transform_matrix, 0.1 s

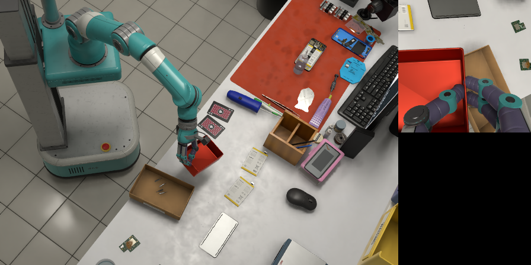R 340 -556 158, -3 -59 -80, -80 -47 38, 0, tips 0 -6 121, 10 6 123, -10 5 123. Camera 113 -1154 1620, 17 42 -89, 98 -19 10
matrix: 0.604 -0.796 -0.026 0.340 -0.649 -0.474 -0.595 -0.556 0.461 0.376 -0.803 0.158; gripper: 0.000; thumb: 0.000 -0.006 0.121; index: 0.010 0.006 0.123; middle: -0.010 0.005 0.123

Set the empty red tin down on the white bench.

matrix: 0.473 -0.880 0.027 0.348 -0.714 -0.402 -0.573 -0.551 0.515 0.252 -0.819 0.141; thumb: 0.000 0.018 0.105; index: 0.010 -0.015 0.111; middle: -0.010 -0.015 0.111
